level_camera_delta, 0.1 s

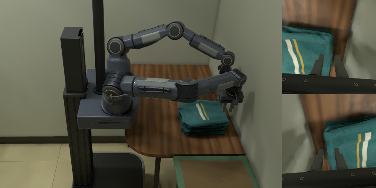R 483 1020 1356, 0 98 18, -100 1 -1, 26. L 480 1020 1464, 0 98 -18, 100 1 1, 26. Base. Camera 1163, 2 57 82, 100 -3 0

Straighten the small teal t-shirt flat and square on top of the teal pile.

R492480499499500500500 L493480500501501500500 B500500500
